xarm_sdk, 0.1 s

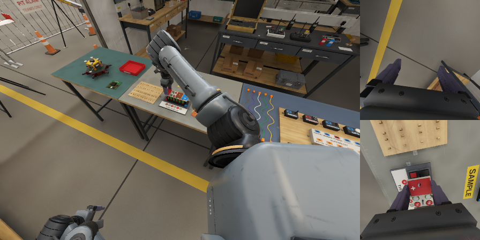R 314 -765 95, -1 0 -100, -32 -95 0, 53. L 534 30 20, 0 0 -100, 0 100 0, 94. Base. Head -85 55. Camera 166 -72 716, 5 -57 -82, -100 -8 0
right.set_servo_cartesian([313.8, -765.3, 94.5, 179.7, 0.8, -18.9])
right.set_gripper_position(481)
left.set_servo_cartesian([533.7, 29.8, 20.3, -180.0, 0.0, 180.0])
left.set_gripper_position(850)
base.move(0.0, 0.0, 0.0)
head.move(-85.3, 55.2)

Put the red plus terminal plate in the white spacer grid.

right.set_servo_cartesian([313.8, -765.4, 94.5, 179.7, 0.8, -18.9])
right.set_gripper_position(572)
left.set_servo_cartesian([533.4, 30.0, 20.3, -180.0, 0.0, 180.0])
base.move(-0.2, -0.2, 0.0)
